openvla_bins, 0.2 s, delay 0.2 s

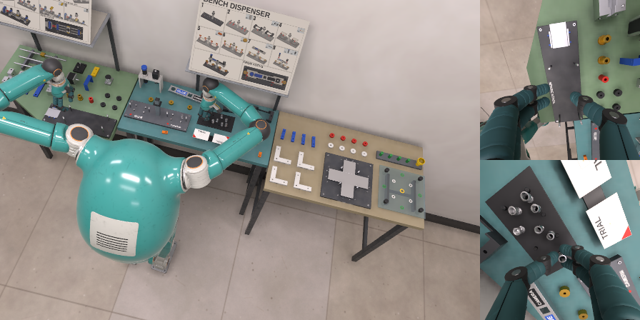R -159 -214 1948, -14 48 87, -65 62 -44, 1, tips 0 -10 145, 12 7 147, -12 8 146. L -756 -248 1758, -13 47 87, 39 -79 48, 30, tips 0 24 146, 12 -23 146, -12 -23 146. Base. Camera 2462, 13 -47 -87

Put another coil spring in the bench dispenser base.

99 136 111 137 94 69 0 128 129 127 128 128 128 128 128 128 128 128 128 128 128 128 60 128 128 128 128 128 128 128 128 128 128 128 128
